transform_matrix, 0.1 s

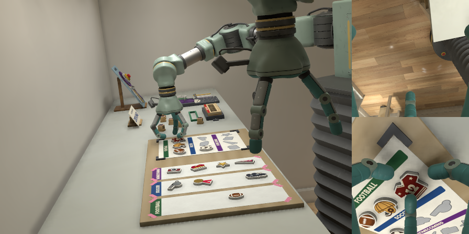R 464 -554 847, 0 0 -100, -100 5 0, 48, tips 0 -31 132, 28 16 133, -27 16 132. L 530 273 1057, 0 0 -100, 0 -100 0, 142, tips 0 82 147, 71 -41 147, -71 -41 147. Base. Camera 893 867 1251, -29 -93 -22, -94 32 -11
right matrix: -0.051 -0.999 -0.003 0.464 -0.999 0.051 0.000 -0.554 0.000 0.003 -1.000 0.847; gripper: 0.048; thumb: 0.000 -0.031 0.132; index: 0.028 0.016 0.133; middle: -0.027 0.016 0.132
left matrix: 1.000 0.000 -0.002 0.530 0.000 -1.000 0.000 0.273 -0.002 0.000 -1.000 1.057; gripper: 0.142; thumb: 0.000 0.082 0.147; index: 0.071 -0.041 0.147; middle: -0.071 -0.041 0.147
base: 0.000 0.000 0.000

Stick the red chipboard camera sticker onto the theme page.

right matrix: -0.051 -0.999 -0.003 0.468 -0.999 0.051 -0.001 -0.561 0.001 0.002 -1.000 0.837; thumb: 0.000 -0.032 0.132; index: 0.028 0.017 0.133; middle: -0.028 0.016 0.132
left matrix: 1.000 0.000 -0.002 0.530 0.000 -1.000 -0.001 0.273 -0.002 0.001 -1.000 1.057
